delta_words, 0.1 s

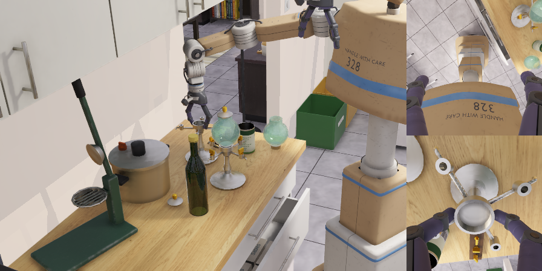R -72 925 1888, 0 100 0, -76 0 64, 50, tips 0 -33 146, 0 33 146. L 309 476 1498, 0 100 0, -53 0 85, 126, tips 0 75 146, 0 -74 147. Base. Camera 1082, -3 46 89, 100 6 0

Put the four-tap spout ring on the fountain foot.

R left 2 down 1 near 2 cw 3 open 8t500494500i500506500 L left 1 near 1 B500500500
